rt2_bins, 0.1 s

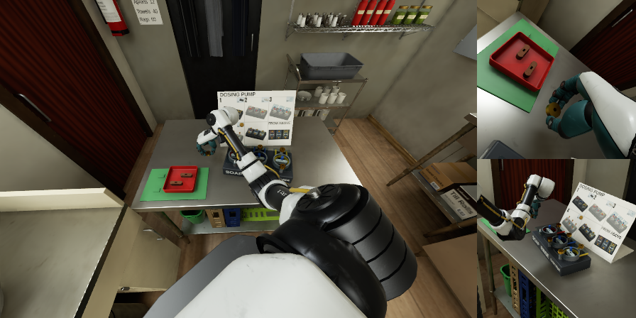R 540 -274 112, 0 -1 -100, 65 76 -1, 18, tips 15 31 124, 23 65 125, 6 63 125, -10 43 56, -22 42 51. Base. Head -40 50. Camera 51 -54 682, 49 -41 -77, -64 -77 0

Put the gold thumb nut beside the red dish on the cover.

0 114 118 134 128 128 155 247 128 128 128 128 128 128 128 128 128 128 128 128 128 128 128 128 128 128 128 128
